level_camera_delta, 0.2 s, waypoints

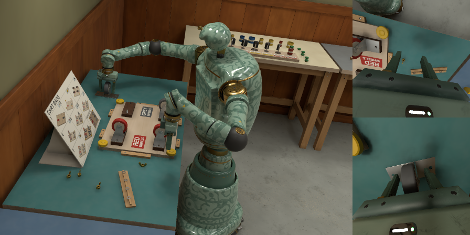R -291 1039 2013, 0 100 0, -99 0 11, 65. L 75 914 1341, 0 100 0, -6 0 -100, 52. Base. Camera 1073, 6 50 86, 99 -12 0

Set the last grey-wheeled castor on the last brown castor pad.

R500500500500500500461 L500500500 B500500500
